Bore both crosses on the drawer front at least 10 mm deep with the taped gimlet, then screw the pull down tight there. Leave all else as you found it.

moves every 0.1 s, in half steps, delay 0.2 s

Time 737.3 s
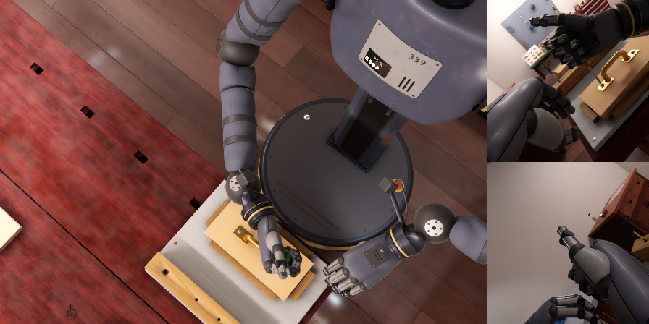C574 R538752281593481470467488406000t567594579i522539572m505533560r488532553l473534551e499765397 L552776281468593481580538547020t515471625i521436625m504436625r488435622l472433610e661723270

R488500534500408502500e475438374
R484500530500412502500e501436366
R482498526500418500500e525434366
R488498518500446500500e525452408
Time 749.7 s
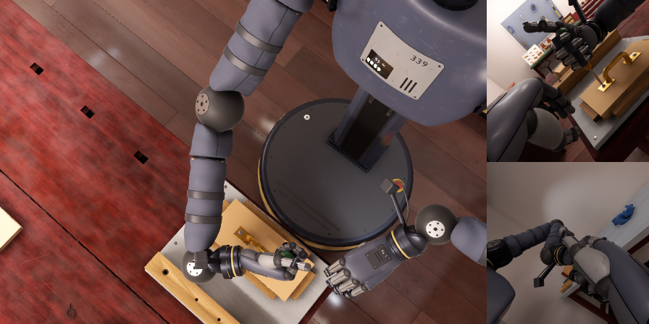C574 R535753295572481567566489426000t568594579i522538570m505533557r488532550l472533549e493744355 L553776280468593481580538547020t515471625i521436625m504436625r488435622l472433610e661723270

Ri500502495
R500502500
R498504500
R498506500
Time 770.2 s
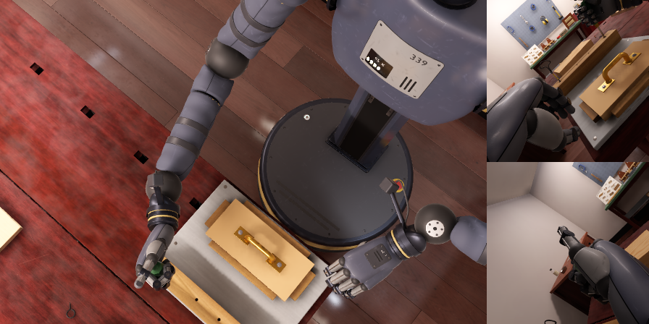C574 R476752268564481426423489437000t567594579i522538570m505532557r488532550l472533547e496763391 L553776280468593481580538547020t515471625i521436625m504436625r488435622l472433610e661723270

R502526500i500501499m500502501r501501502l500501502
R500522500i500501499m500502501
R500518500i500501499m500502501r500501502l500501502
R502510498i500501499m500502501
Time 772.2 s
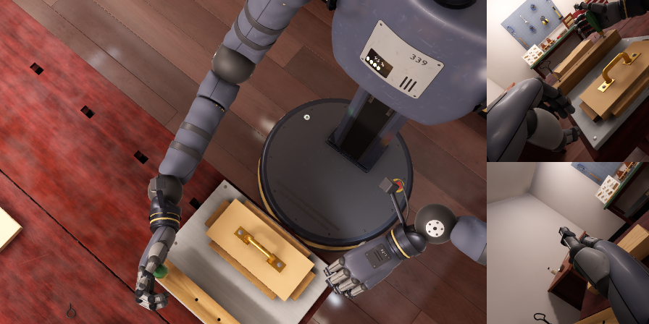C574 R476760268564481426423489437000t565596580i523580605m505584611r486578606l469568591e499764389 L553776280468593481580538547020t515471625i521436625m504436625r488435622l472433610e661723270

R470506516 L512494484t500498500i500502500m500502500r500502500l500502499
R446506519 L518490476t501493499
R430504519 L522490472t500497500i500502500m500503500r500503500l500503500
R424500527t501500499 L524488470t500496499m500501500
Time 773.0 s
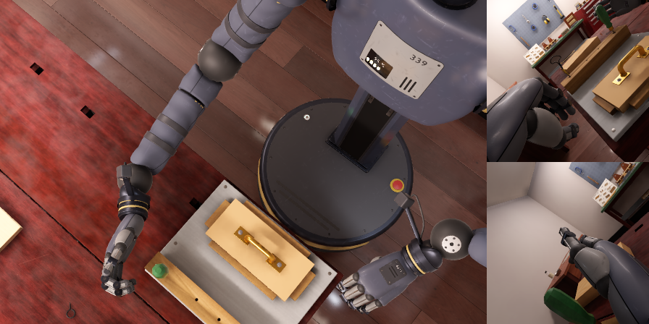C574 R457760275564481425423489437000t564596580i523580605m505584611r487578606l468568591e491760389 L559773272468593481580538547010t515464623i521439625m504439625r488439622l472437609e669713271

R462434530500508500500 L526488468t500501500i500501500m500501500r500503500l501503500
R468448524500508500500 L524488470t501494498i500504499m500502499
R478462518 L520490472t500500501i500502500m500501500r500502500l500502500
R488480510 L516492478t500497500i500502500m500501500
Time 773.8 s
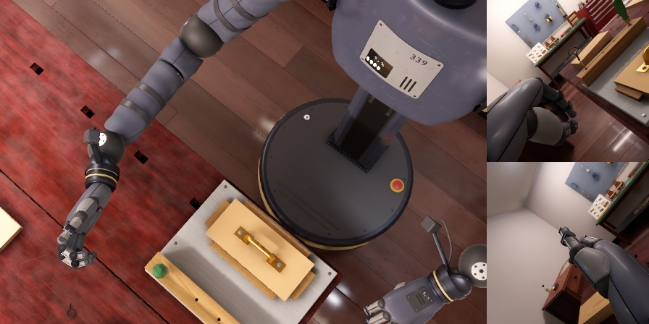C574 R444742285558482421419489443000t565596579i523580605m505584611r487578606l468568591e483756400 L568768261468593481580538547003t515460624i521443625m504442625r488444622l472442609e677700275

Lt501493497i500504499m500503499
Lt501493497i500504498
Lt500501500i500499500m500500501
Lt500495499i500503499m500501500
Lt501488495i499508497m500503498
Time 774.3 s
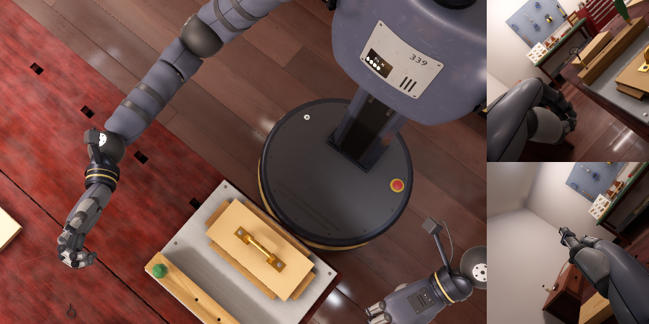C574 R444742284558481421419489443000t565596579i523580605m505584611r487578606l468568591e483756400 L569768261468593481580538547000t516455622i521445624m504446624r488444622l472442609e677700275

Lt502485494i499509497
Lm500503498
Li499509497
hold
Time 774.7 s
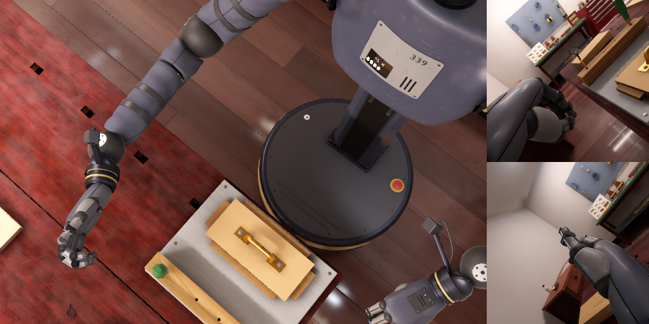C574 R444742284558481421419489443000t565596579i523580605m505584611r487578606l468568591e483756400 L569768261468593481580538547000t515453621i521445625m504447624r488444622l472442609e677700275

Lt502490494i500509496
hold
hold
Lt502490495i500508497
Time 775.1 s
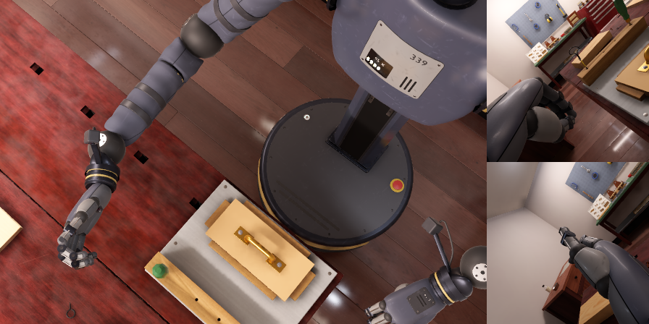C574 R444742284558481421419489443000t565596579i523580605m505584611r487578606l468568591e483756400 L569768261468593481580538547000t515452621i521445625m504447623r488444622l472442609e677700275

Lt502491495
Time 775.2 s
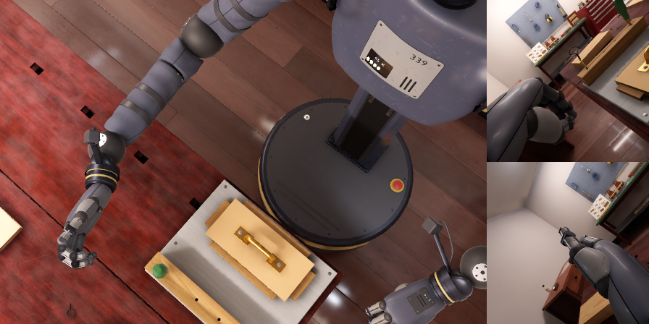C574 R444742284558481421419489443000t565596579i523580605m505584611r487578606l468568591e483756400 L569768261468593481580538547000t515453621i521445624m504447623r488444622l472442609e677700275

Li499507497
Li499507497
Li499506498
Lt501491495
hold
Lt501492496
Lt501492496
hold
hold
Lt501493496i500505498
hold
hold
Lt501493496
done
